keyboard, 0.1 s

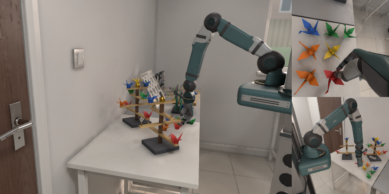R 223 458 1258, -50 80 -33, 67 60 44, 0, tips 15 37 124, 16 55 126, 7 43 70. Base. Camera 506, 1 23 97, 100 -3 0

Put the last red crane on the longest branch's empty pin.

> a7 r11 s5 q6
